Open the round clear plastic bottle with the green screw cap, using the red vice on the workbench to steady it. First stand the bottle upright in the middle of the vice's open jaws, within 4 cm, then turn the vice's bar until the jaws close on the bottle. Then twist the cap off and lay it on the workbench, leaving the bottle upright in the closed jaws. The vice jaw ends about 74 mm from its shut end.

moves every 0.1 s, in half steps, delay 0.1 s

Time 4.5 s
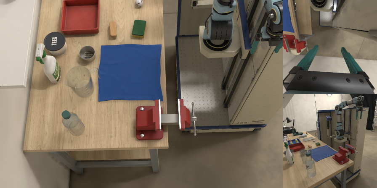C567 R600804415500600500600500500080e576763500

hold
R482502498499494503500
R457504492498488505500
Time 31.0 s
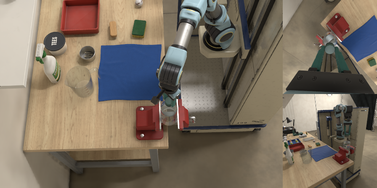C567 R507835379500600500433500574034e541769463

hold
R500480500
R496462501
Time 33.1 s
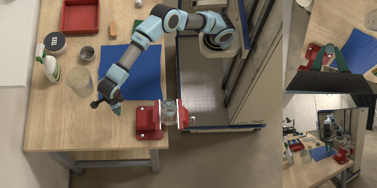C567 R448876384500600500469500595034e504796453

R498600501500504500500
R502592499
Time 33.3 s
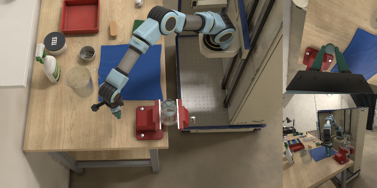C567 R448887385501600500471500596034e501799451

R501572502
R501552502
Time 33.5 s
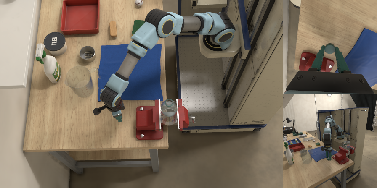C567 R448897385501600500471500596034e499802451

R500534500
R502524499
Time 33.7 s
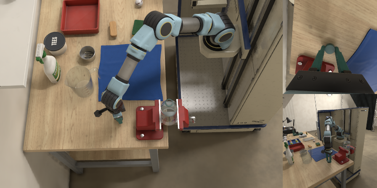C567 R448901385501600500471500596034e498803450

hold
hold
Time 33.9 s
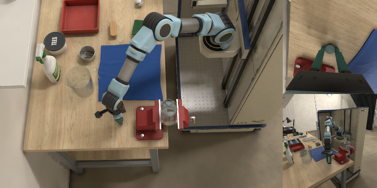C567 R448904384500600500471500596034e498803450

R503504501500500500523
hold
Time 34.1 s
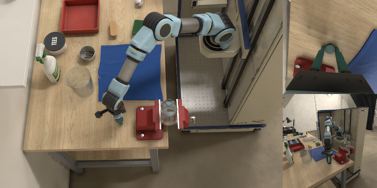C567 R448904384500600500471500596034e498803450

hold
hold
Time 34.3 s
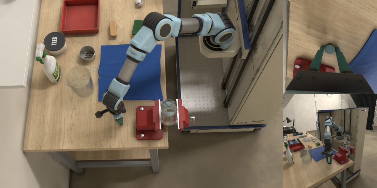C567 R448904384500600500471500596048e498803450

hold
hold
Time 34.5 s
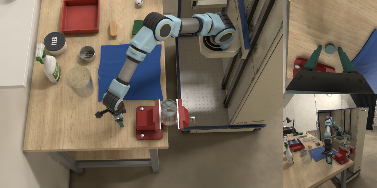C567 R448904384500600500471500596056e498803450

R500496500500500500524
R500478500
